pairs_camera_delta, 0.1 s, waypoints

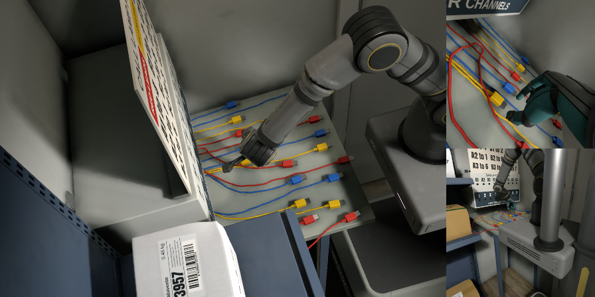R 76 11 1159, 17 52 84, -17 -82 54, 14, tips 12 20 104, 13 58 105, 5 37 62. Base. Camera 1883, -17 -52 -84

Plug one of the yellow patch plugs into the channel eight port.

position x=-27 y=+1 z=+7 rotation rx=+0.0 ry=-0.2 rz=+0.2 grip=-1 thumb thumb_x=+0 thumb_y=+0 thumb_z=+0 index index_x=-1 index_y=+0 index_z=+0 middle middle_x=+0 middle_y=+0 middle_z=+0 | base forward=+1 left=-1 turn_left=+0.0
